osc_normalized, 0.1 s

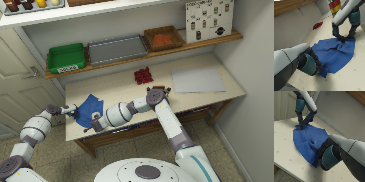R 673 210 820, 6 0 -100, 100 7 6, 13, tips 22 44 152, 29 76 154, 6 78 154. L 790 386 836, 3 -5 -100, -55 83 -6, 0, tips 16 -51 153, 29 -57 153, 4 -64 156. Base. Camera 49 21 2036, 56 -14 -81, -27 -96 -2

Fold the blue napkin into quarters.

[0.000, 0.000, 0.000, -0.001, 0.009, 0.000, 0.71, 0.000, 0.000, 0.000, 0.000, 0.006, 0.000, 0.000, 0.000, 0.000, 0.000, 0.000, 0.000, 0.000, 0.000, 0.000, 1.00, 0.000, 0.000, 0.000, 0.000, 0.000, 0.000, 0.000, 0.000, 0.000, 0.000, 0.000, 0.000]
